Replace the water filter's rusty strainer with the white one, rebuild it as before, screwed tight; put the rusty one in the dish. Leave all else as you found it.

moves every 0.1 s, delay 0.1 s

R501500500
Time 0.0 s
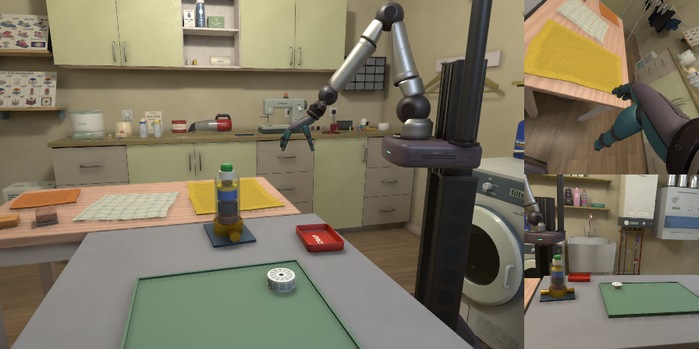C513 R535551587500600500401500511096t515488623i521606624m504606625r487607622l472604602e616429582

hold
Ri501500500r500489501l500498501
Ri502500500m501500500r500458494l502476507
Rm502500500r502436467l506446496
Rm502500500r503448447l507438468
Ri501500500r502476454l504461454
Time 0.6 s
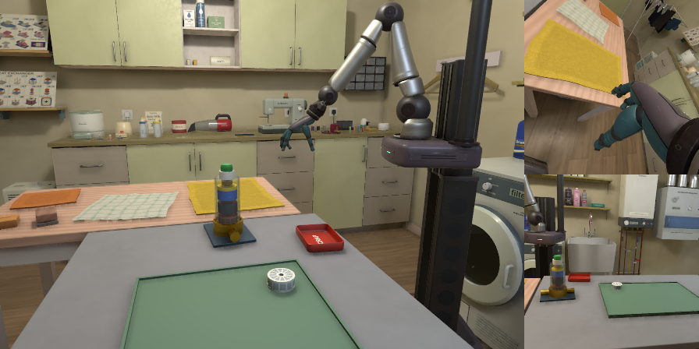C513 R535551587500600500401500511096t515488623i523605624m505606625r488565615l474579609e616429582

Rr501496475l502487462
Rl500501484
Rr500500498l501500495
Rr500500498 B502503501
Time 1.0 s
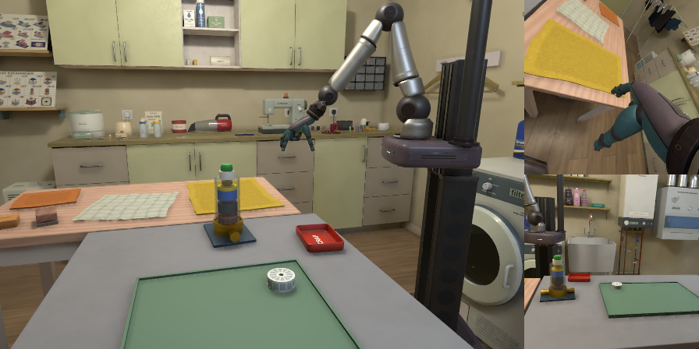C513 R535551587500600500401500511096t515488623i524605624m506606625r490540568l478539562e616429582

Rl500500498 B506510505
B512520509
Rl500500499 B518531514
B523540517
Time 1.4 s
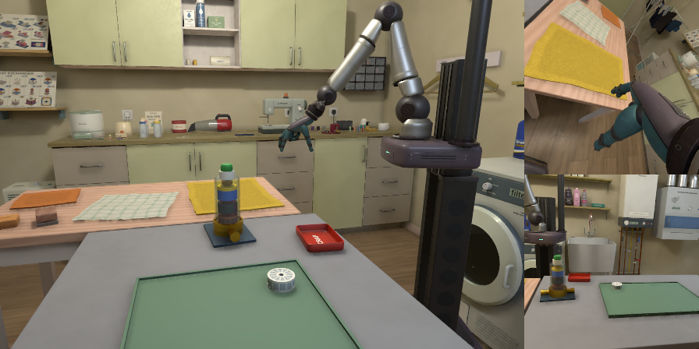C513 R532551582500600500400500510096t515488623i524605624m506606625r490540566l478539560e613429578

B526546521
B529551523
R501499500 B531555524
B532556525
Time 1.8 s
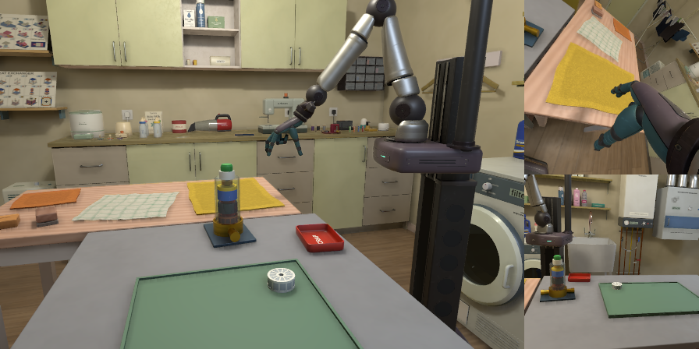C513 R518551556500600500400500504096t515488623i524605624m506606625r490540566l478539560e599429557

B531556525
B530554524
B528549522
B524543520
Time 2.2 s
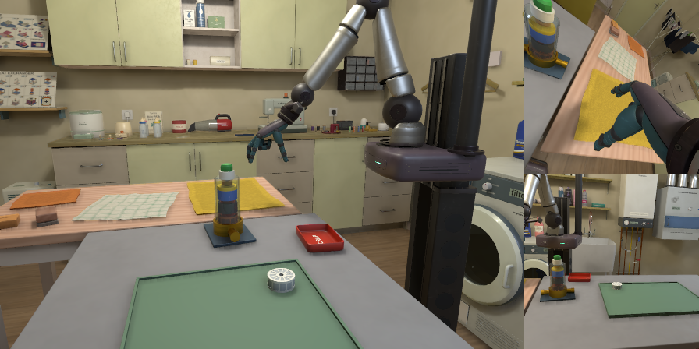C513 R503551523500600500400500496096t515488623i524605624m506606625r490540566l478539560e584429530

B520536516
B516527512
B510517508
B504507504
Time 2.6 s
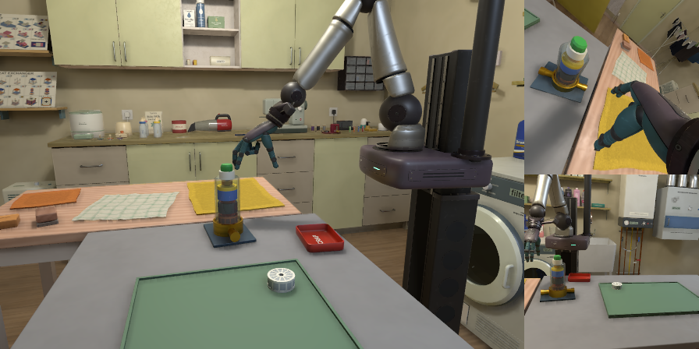C513 R494551499500600500400500491096t515488623i524605624m506606625r490540566l478539560e575429511

hold
hold
hold
hold
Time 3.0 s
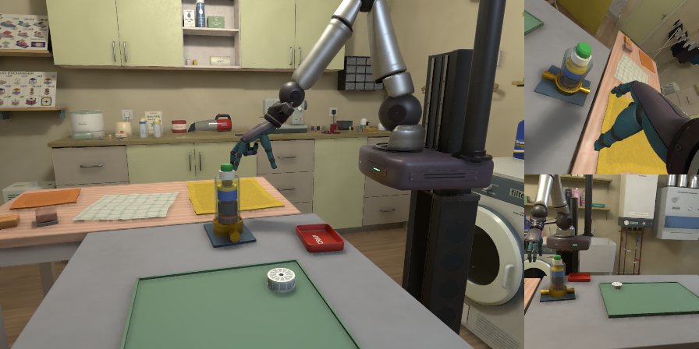C513 R493551498500600500400500491096t515488623i524605624m506606625r490540566l478539560e574429509

hold
hold
hold
hold
R501499500e504503501
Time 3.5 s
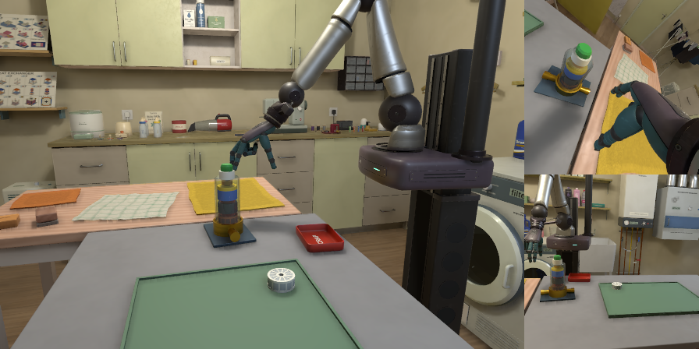C513 R493551497500600500400500490096t515488623i524605624m506606625r490540566l478539560e574429509

Re509506502
R501498500e515511504
Re519515504
R501498501e521518504
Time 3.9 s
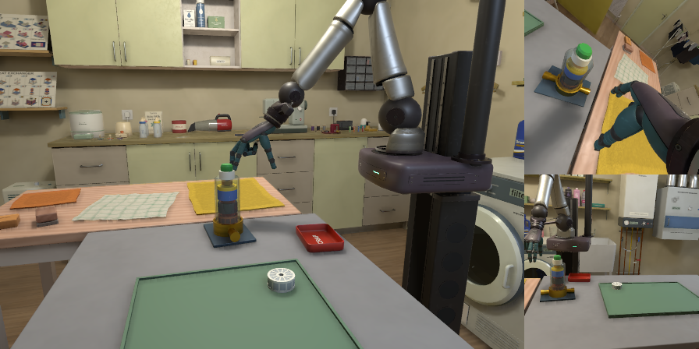C513 R493551497500600500400500490096t515488623i524605624m506606625r490540566l478539560e576431509

Re522520503
Re521521501
Re519520500
R501500500e516518499
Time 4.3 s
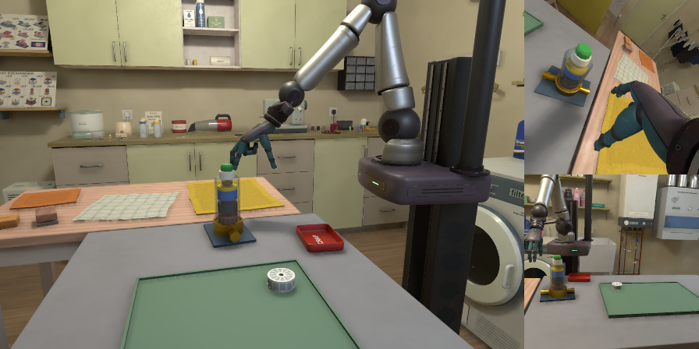C513 R493551497500600500400500490096t515488623i524605624m506606625r490540566l478539560e583437510

R501501500e512515498
Re508511498
hold
hold
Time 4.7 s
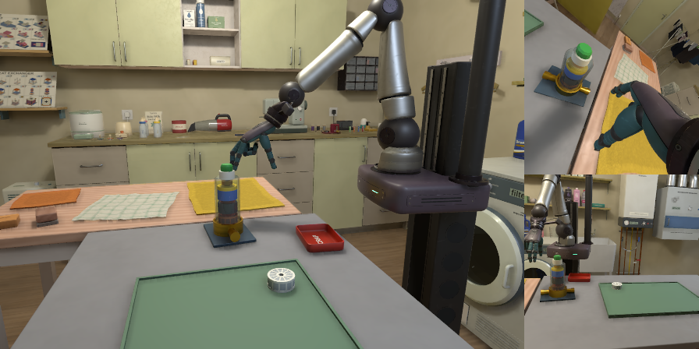C513 R493551497500600500400500490096t515488623i524605624m506606625r490540566l478539560e587442510

hold
hold
R499493498500499500500t500508501i500489501m500492500
R497485494t500512501i500485501m500488500
R491473485500497500500t500512501i500486500m500488500
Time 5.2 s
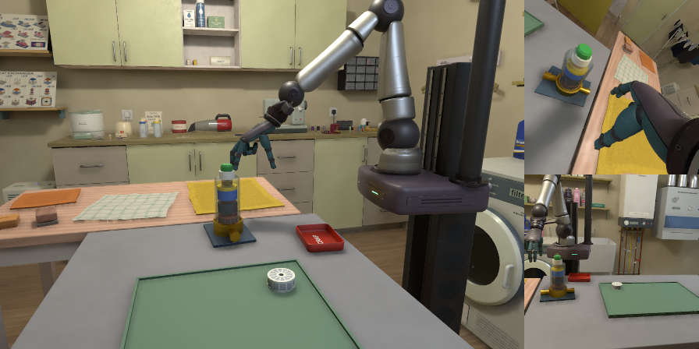C513 R493550497500600500401500490094t515492624i524599626m506602625r490540566l478539560e588443510

R486466474500496500500t500512500i500489500m500488500
R480461463500495500500t500513500i500488500m500488500
R477462456500494500500t500513500i500494500m500488500
R474464452500494500500t500505500i500495500m500495500
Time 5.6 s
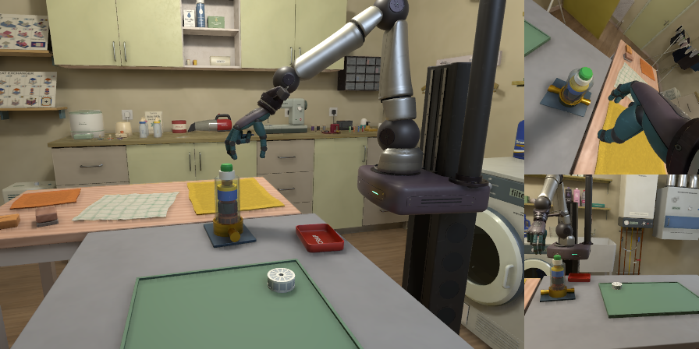C513 R488539488500600500401500486062t515508624i524583625m506587625r490540566l478539560e590442507

R473468452500494500500t500504500i500498500m500495500
R475474456499495500500t500505500i500496500
R478480462499496501500t501523497i499488499m500489498r500501498l501500498
R484488471t500508499i500495499m500495499r500500499l500500499
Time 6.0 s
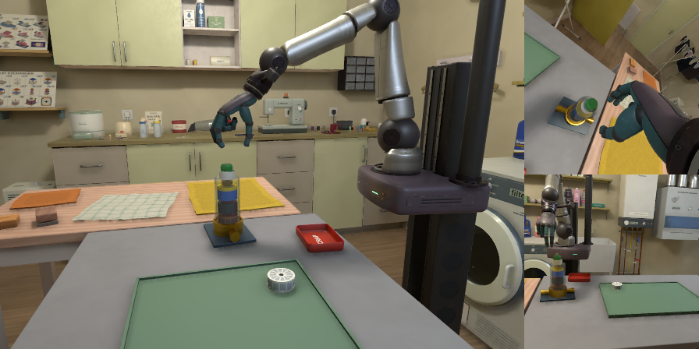C513 R479529473501600500402501479050t515515624i524579625m506580625r490540566l478539560e584443507

R489495479500498501500t500496500i500503500m500501500r500500501l501500500
R495498488r500500501l500500501
hold
R500499499
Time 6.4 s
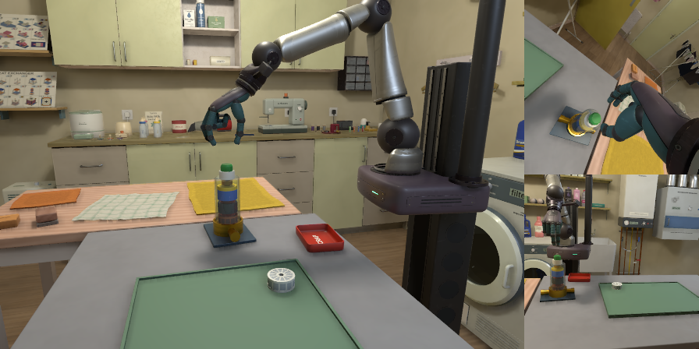C513 R475528466500600500403500477048t515516624i523579625m506579625r490540566l479539559e578444507

hold
hold
R501500501
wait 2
R503499502
hold
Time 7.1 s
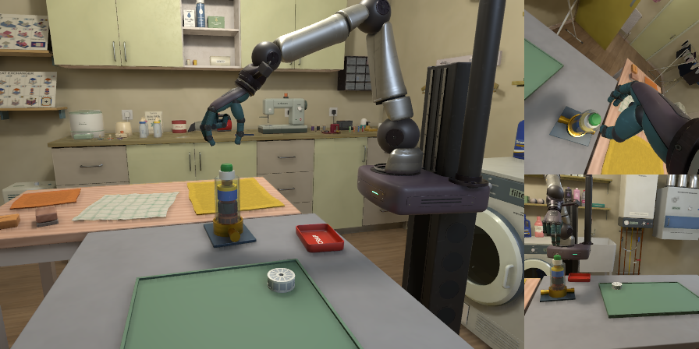C513 R475528466500600500403500477050t515514624i523580625m506579625r490540566l479539559e578444507

hold
hold
hold
R501501501500504500500i500499500
R501503501500509500500
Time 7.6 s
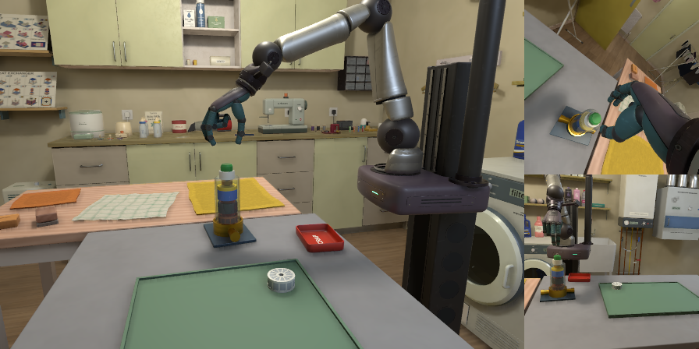C513 R476528466500600500403500477050t515514624i523580625m506579625r490540566l479539559e578444507

R502506501500518500500
R502509501500525500500
R503512500500532500500
R502513500500536500500
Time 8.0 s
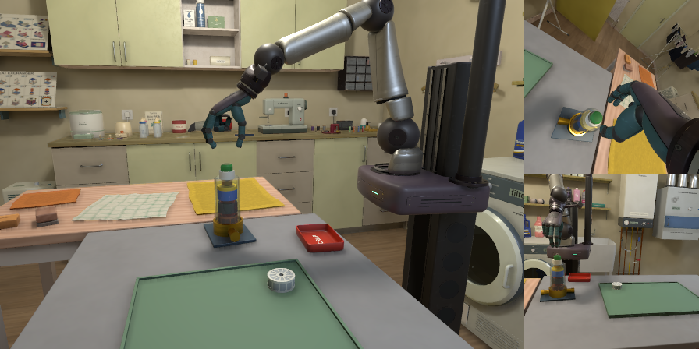C513 R476530466500600500400500497050t515514624i523579625m506579625r490540566l479539559e578443503

R502514500500538501500e482504486
R502514501500539501500
R502515501500540501500
R502514501500540501500
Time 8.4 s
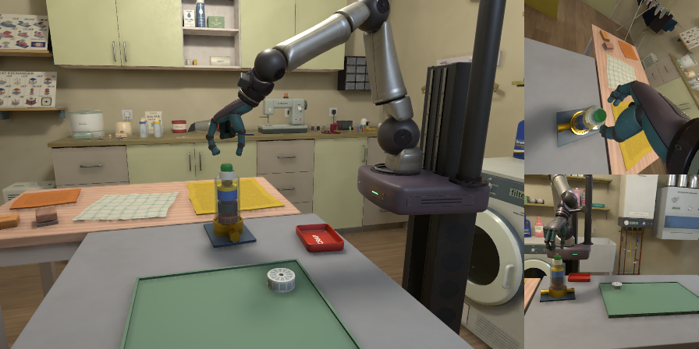C513 R477535466501600500408501539050t515514624i523579625m506579625r490540566l479539559e574444498

R501514501501539500500
R501514501501536500500
R501513500500532500500
R502511500500527500500
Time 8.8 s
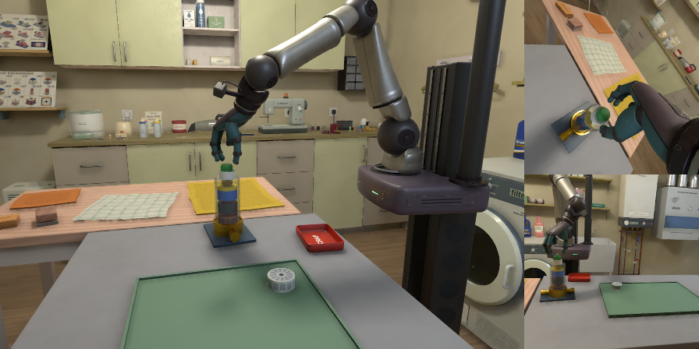C513 R476540466500600500432500574050t515514624i523579625m506579625r490540566l479539559e564448493

R502507501500520500500
R502505501500514500500
R501502501500508500500
hold
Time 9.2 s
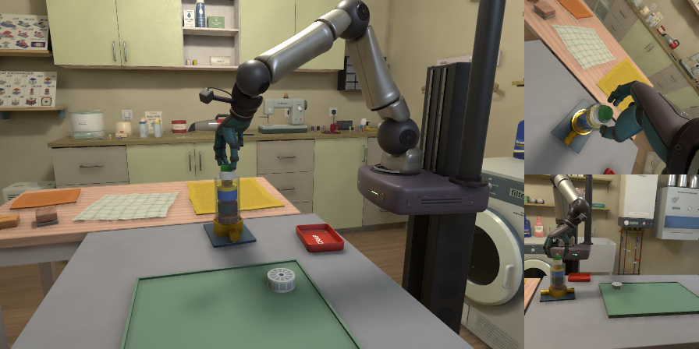C513 R477542466500600500451500587050t515514624i523579625m506579625r490540566l479539560e558451489

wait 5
R500499501
hold
hold
hold
R500501502t500505500i500495500m500495500
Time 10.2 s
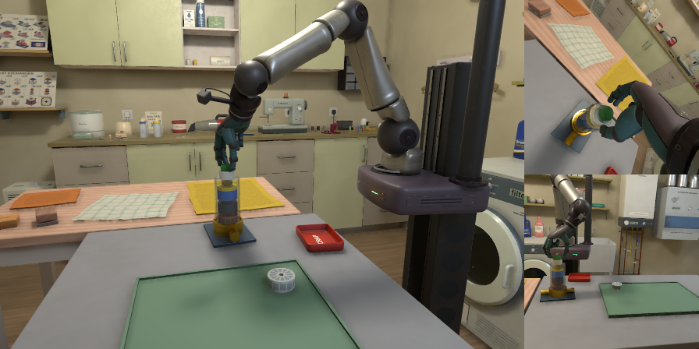C513 R476543466500600500452500588050t515514624i523579625m506579625r490540566l479539559e557451489

R500503502
R499504502500499500500t500505500i500495500
R499504502t500504500i500495500m500495500
Rt500504500i500495500
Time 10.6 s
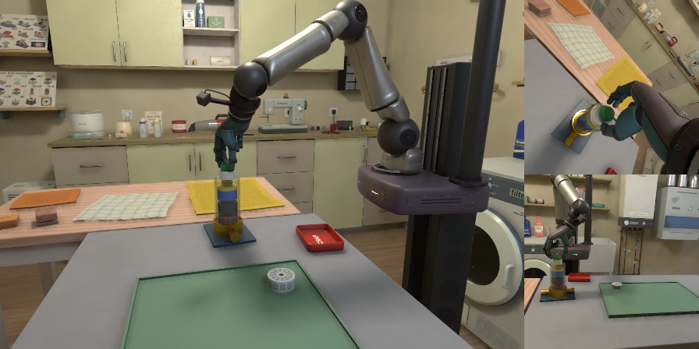C513 R476544466500600500452500588040t515519624i523574625m506575625r490540566l479539559e556452489

R500501501500498500500i500495500m500495500
R501500501500497500500t500504500i500495500m500495500
R501499501500494500500t500504500i500495500
R501499501500484501500t500504500i500495500m500496500
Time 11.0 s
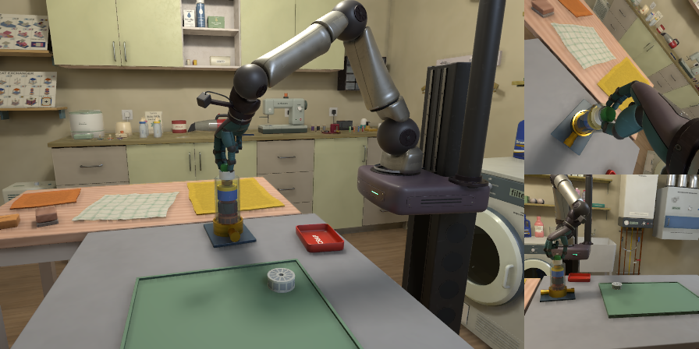C513 R476544466501600500450500586030t515523624i523567625m506568625r490540566l479539559e556452489

R501499501499472501500t500499500i500498500m500496500e517490515
R501499502499456500500i500500499m500496500
R502499502500444500500t500505499i500497499m500499499
R502499501500439500500t501516497i499492498m500496498r500500498l500500498
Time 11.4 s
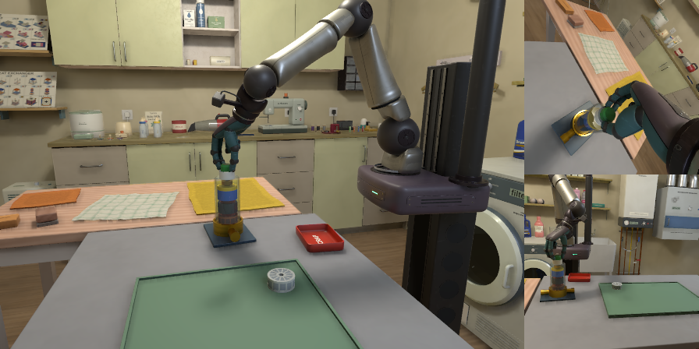C513 R476544466501600500424501565028t516522624i524566625m506564625r490540566l479539559e561449493

R502499500500440501500t501520495i499490498m500495498r500500497l501500497
R502499501500443501500t500520494i499489497m500492497e515498534
R501500501500446501500t500521493i498487496m500491496r500500497l501501497
R501500501499447501500t500522493i498486496m500489496r500500497
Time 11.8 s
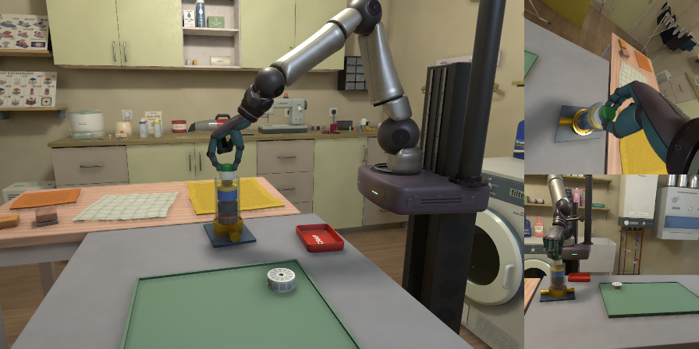C513 R476544466501600501400501503024t517527624i524566626m506566625r490540563l479539557e570446501

R501500501499445500500l500500498e478532586
R501499501499442500500r500500497l500500498
R501498502498438500500l500500498
R501498502498435500500
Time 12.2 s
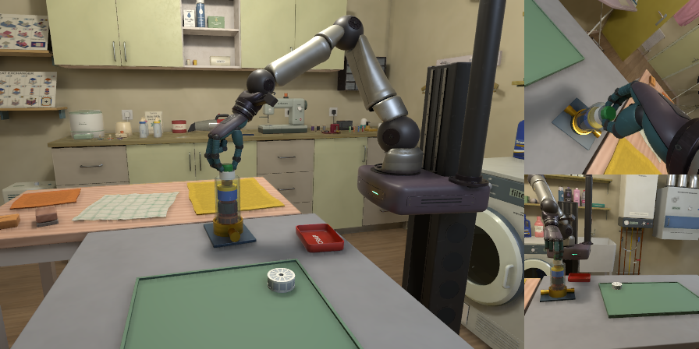C513 R476545466501600502417502444023t516527624i524565625m506565624r490540560l479540554e564453524

R501498502498433500500r500501498l500501498
R501498502498432500500
R501498502499430500500e443578510
R501499502499430499500r500501499l500501499
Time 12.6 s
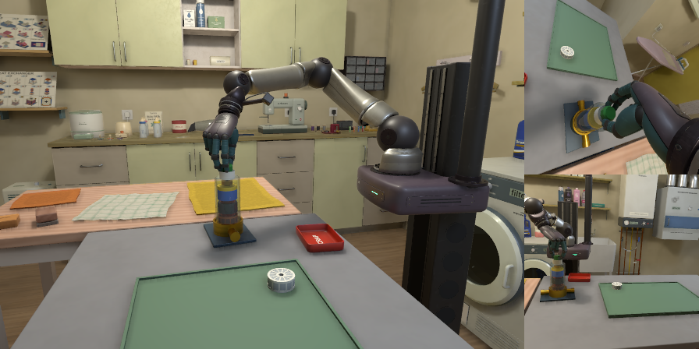C513 R476544466499600501477501403024t516527624i524565626m506566625r490541558l478541552e549481549

R501499502500429499500
R501499502500429499500
R502499502500429499500r499501499e452526443
R502499502501429499500e460511436
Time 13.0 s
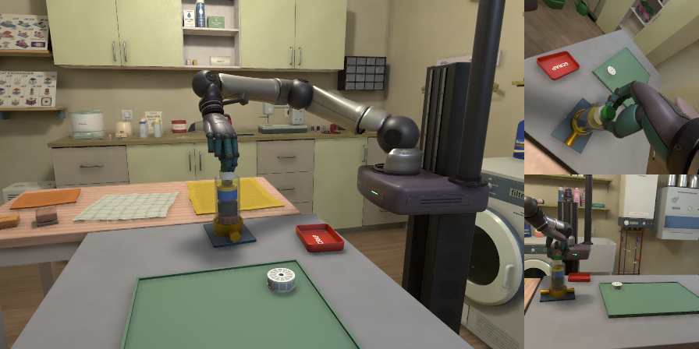C513 R476544466498600500553501415024t516527624i524566626m506566625r490541557l478542551e531498542

R501499502501436499500e472493436
R501499501502448499500e486474441
R501499501502460499500e499459445
R501498502501474499500e504464459
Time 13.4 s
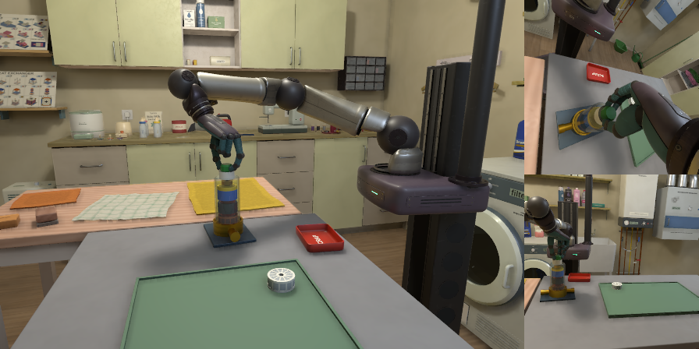C513 R476544466499600499595500468023t515527624i524565626m506566625r490542556l478542551e521498523

hold
Rt502519494i498488496m500490496r500501499
Rt503520494i498487496m500489496
Rt503522493m500488495
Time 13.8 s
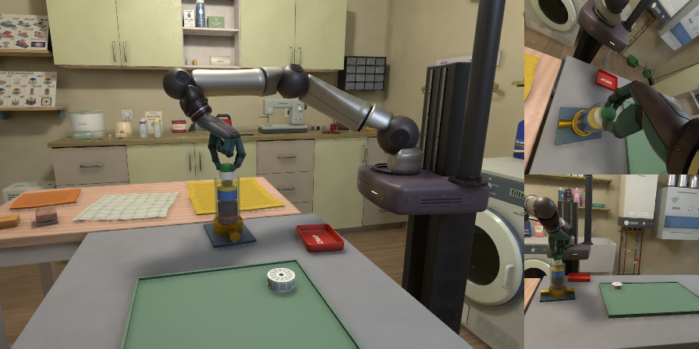C513 R476544466500600499599499485023t515527624i524565625m506566625r490542556l478542551e522489513

hold
R501499501500500500500i497487496
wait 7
R501499502500502500500t503517496i498490497m500491497
R501498503500505501500t501506499i499496499m500497499
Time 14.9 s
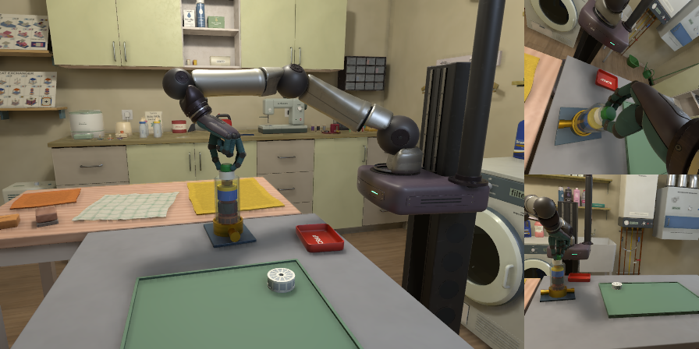C513 R476544466501600499599499485024t515527624i524565626m506566625r490543556l478542551e522489513

R501498503501516501500t500499500i500501500m500501500
R501499503501528501500t500497500i500503500m500503500
R501499502500545500500t501495500i500505500m500505500
R501499501499559500500t501494500i500508500m500505500r500498504l501498502
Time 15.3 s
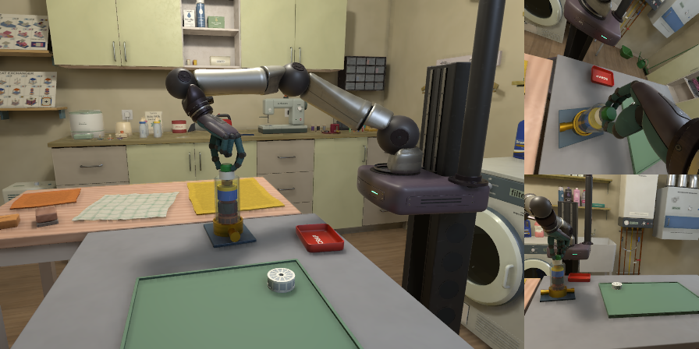C513 R476544466500600500594501466029t515525624i524568626m506569625r490543556l478542551e523488516

R501499500499568500500t500497500m500505500r500499504l501497503
R501498500499572500500i500503500m500502500r500498507l500499504
R502498500499573500500l500499503
R501499500499573500500i500499500m500499500r500500504l500500502
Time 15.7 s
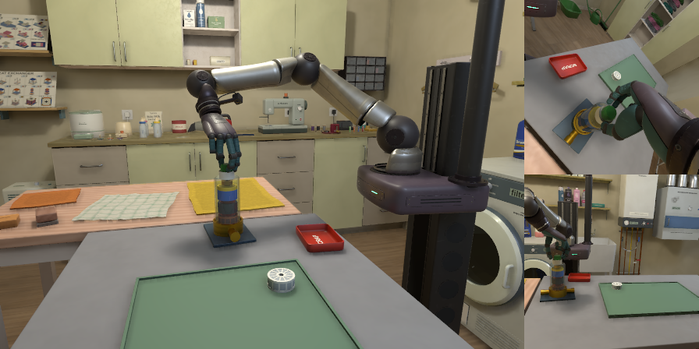C513 R476544466499600501547501412039t515521624i524574626m506574625r490541561l478540555e534479529

R501499500499573500500r500500502l500500502
R501500501499574500500r500500502l501500502
R502500501499574501500r500500502
R502501501499572501500r500500502l501500502
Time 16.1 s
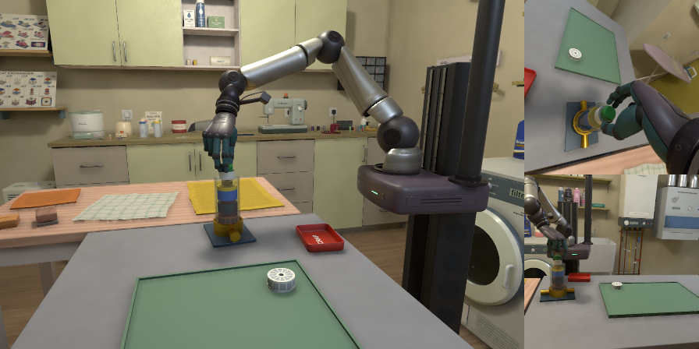C513 R476544466501600501467501405038t515521624i524573626m506573625r490541564l478539557e553462530

R501500501499563501500l500500502
R501498501499553502500
R500497501500545502500
R501496501500541502500e522486447
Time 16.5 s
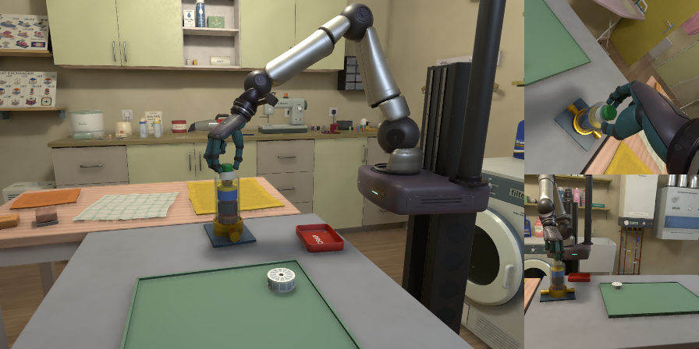C513 R476545466501600500415501448038t515521624i524573626m506573625r490541566l478539559e567448512

R501496500500539501500e517491453
R501497500500538501500
R501497500500537501500
R501498501500540501500
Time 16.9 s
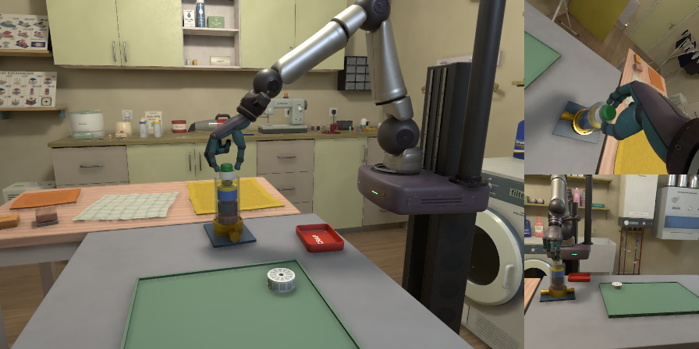C513 R476545466501600500401501489038t515521624i524573626m506573625r490541566l478539559e573444495

R500497501500546501500
R500497501500552501500
R500498501501559501500
R500499501501565501500
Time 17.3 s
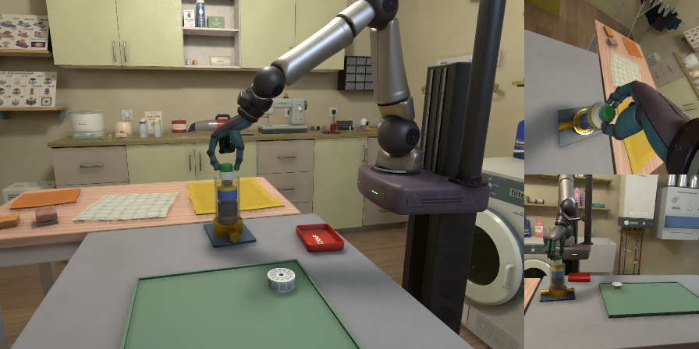C513 R476544466501600499408502540038t515521624i524573626m506573625r490541566l478539559e574445484

R500499501501570501500
R501499500501572500500
R502500500501573500500
R503501500500573499500
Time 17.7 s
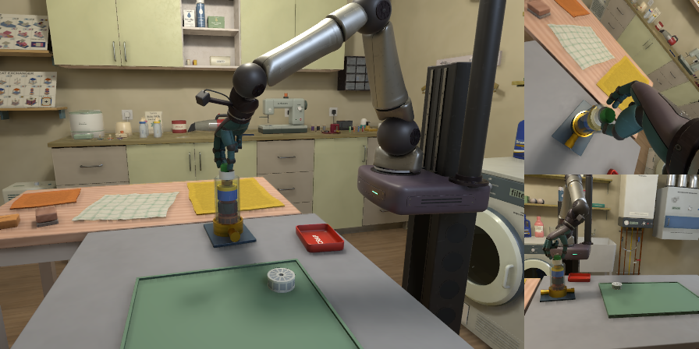C513 R475544467499600499462500593038t515520624i524573626m506573625r490541566l478539559e565451471

R503501500500573499500
R503501499499572499500
R502501499499565498500
R502501499499554498500
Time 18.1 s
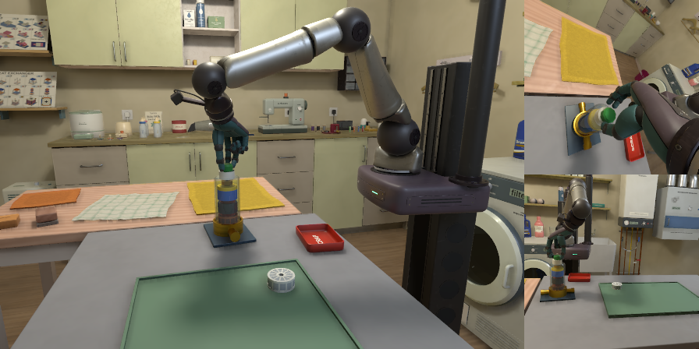C513 R476544466498600501541500591038t515521624i524573626m506573625r490541566l478539559e551463462

R502501500499536498500
hold
R502500501499508499500
hold
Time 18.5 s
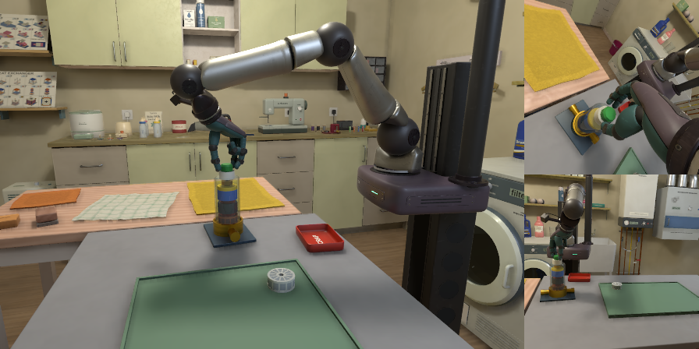C513 R476544466500600501573500568038t515521624i524573626m506573625r490541566l478539559e542470461

hold
hold
Rt500505500i500494500m500495500
R501500501499498500500
R501500501499497500500i500494500m500495500
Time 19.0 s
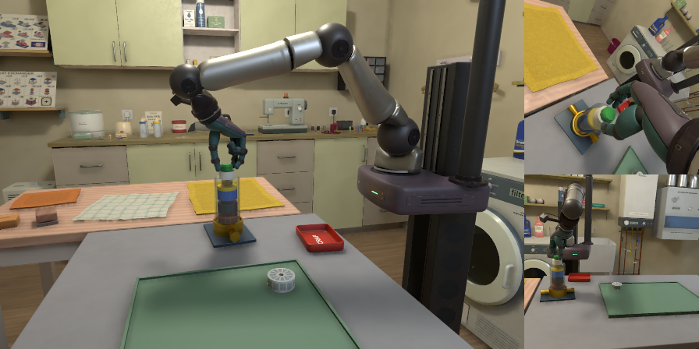C513 R476544466500600500574500567036t515521624i524572626m506572625r490541566l478539559e541471461

R501500501500493500500t500499500i500493500m500495500
R501500501500484500500i500494500m500495500
R501500501500471501500i500493500m500495500
R501500500500455501500t500504499i499497499m500499499
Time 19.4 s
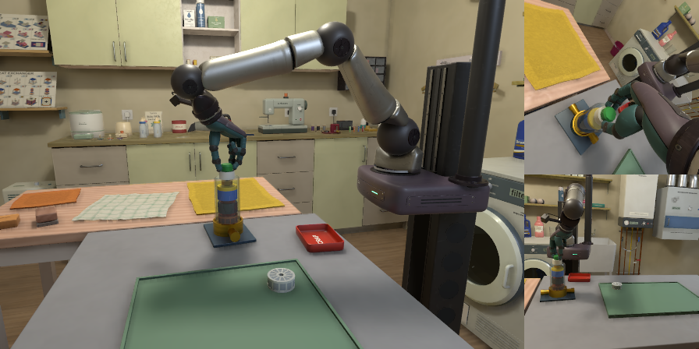C513 R476544466500600500569500572028t515522624i524565626m506566626r490541566l478539559e542470461

R501499500500442501500t501512498i499493498m500496498r500500498l501500499
R501499500500433500500t501520495i498490496m500493496r500500497l501500497e543463514
R501499500500429500500t501521495i498488496m499491497
R501499500500427500500i498487496m499490497r500500497
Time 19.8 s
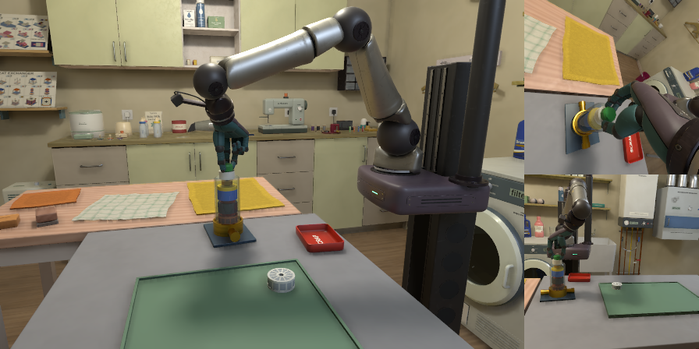C513 R476544466500600499520501598025t515524624i524564626m506564625r490541565l479539558e553461462

R501499500500426501500i498488496r500500497l501500498
R502499500501426501500m500492497l501501498
R502499500501428501500t501521494r500500497l500501498
R503499500500433501500l500500498
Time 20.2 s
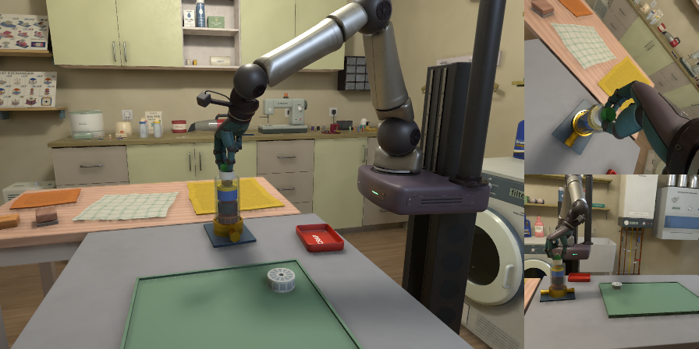C513 R476544466500600499442501581024t515524624i524563626m506563625r490540561l479539555e567450472

R503499500500439501500r500501497l500500498
R503499501500446501500
R503499501500452501500
R502499501500458501500t500519495i498486496m500490496r500501498l500501499
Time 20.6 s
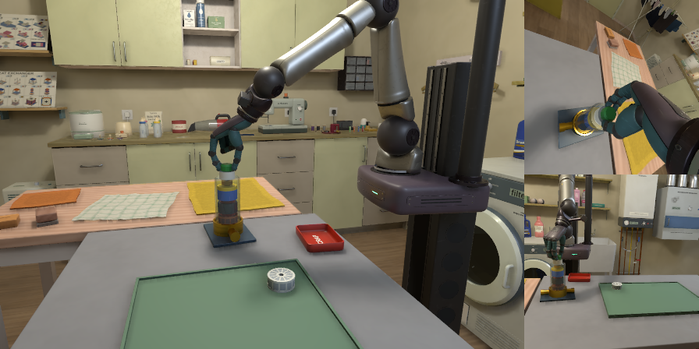C513 R476544466501600500403501524024t516525624i524565626m506564625r490541558l479540553e574445484

R502499502499461501500
R502499502499462501500
R502500502499461501500r499501499l500501499
R502499502499460501500
